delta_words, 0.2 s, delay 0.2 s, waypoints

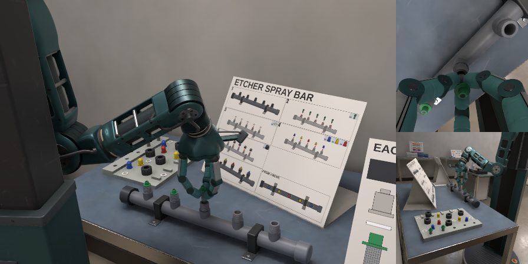R -14 448 774, 0 100 0, -35 0 -94, 8, tips 0 -12 152, 10 6 152, -12 7 152. Base. Camera 556, -2 37 93, 100 6 0

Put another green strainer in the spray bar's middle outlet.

R down 14 away 1 tipaway 0 close 8t500503499i495497497m504498498 B500500500
